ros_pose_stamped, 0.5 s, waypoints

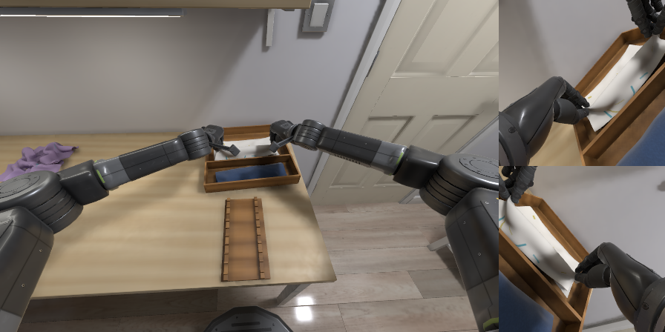R 713 -138 63, 37 3 -93, 85 38 36, 0, tips 15 40 125, 21 53 126, 4 49 127, -12 47 122, -28 49 110. L 695 82 63, 37 3 -93, -90 23 -36, 0, tips 14 -38 125, 23 -50 126, 3 -50 126, -12 -47 122, -28 -49 109. Base. Head -3 36. Camera 169 -5 498, 69 -4 -72, -5 -100 1
right_pose: {position: {x: 0.7134, y: -0.1379, z: 0.0628}, orientation: {x: 0.542, y: 0.818, z: 0.118, w: 0.150}}
right_gripper: {position: 0.0000}
right_thumb: {thumb_x: 0.0149, thumb_y: 0.0401, thumb_z: 0.1253}
right_index: {index_x: 0.0208, index_y: 0.0530, index_z: 0.1263}
right_middle: {middle_x: 0.0042, middle_y: 0.0492, middle_z: 0.1266}
right_ring: {ring_x: -0.0125, ring_y: 0.0467, ring_z: 0.1219}
right_little: {little_x: -0.0279, little_y: 0.0487, little_z: 0.1096}
left_pose: {position: {x: 0.6948, y: 0.0823, z: 0.0629}, orientation: {x: -0.610, y: 0.769, z: -0.108, w: 0.158}}
left_gripper: {position: 0.0000}
left_thumb: {thumb_x: 0.0141, thumb_y: -0.0379, thumb_z: 0.1249}
left_index: {index_x: 0.0226, index_y: -0.0501, index_z: 0.1256}
left_middle: {middle_x: 0.0035, middle_y: -0.0498, middle_z: 0.1256}
left_ring: {ring_x: -0.0123, ring_y: -0.0468, ring_z: 0.1215}
left_little: {little_x: -0.0281, little_y: -0.0494, little_z: 0.1087}
base: {forward: 0.0000, left: 0.0000, turn_left: 0.000}
head: {pan: -0.053, tilt: 0.629}

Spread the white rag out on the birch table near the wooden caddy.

right_pose: {position: {x: 0.7141, y: -0.1382, z: 0.0575}, orientation: {x: 0.544, y: 0.821, z: 0.105, w: 0.134}}
right_thumb: {thumb_x: 0.0160, thumb_y: 0.0542, thumb_z: 0.1210}
right_index: {index_x: 0.0200, index_y: 0.0446, index_z: 0.1234}
right_middle: {middle_x: 0.0047, middle_y: 0.0439, middle_z: 0.1239}
right_ring: {ring_x: -0.0125, ring_y: 0.0474, ring_z: 0.1211}
right_little: {little_x: -0.0278, little_y: 0.0486, little_z: 0.1097}
left_pose: {position: {x: 0.6951, y: 0.0823, z: 0.0562}, orientation: {x: -0.612, y: 0.772, z: -0.095, w: 0.143}}
left_thumb: {thumb_x: 0.0163, thumb_y: -0.0516, thumb_z: 0.1204}
left_index: {index_x: 0.0207, index_y: -0.0413, index_z: 0.1223}
left_middle: {middle_x: 0.0038, middle_y: -0.0481, middle_z: 0.1249}
left_little: {little_x: -0.0279, little_y: -0.0493, little_z: 0.1087}
base: {forward: 0.0000, left: -0.0001, turn_left: 0.000}
head: {pan: -0.053, tilt: 0.631}
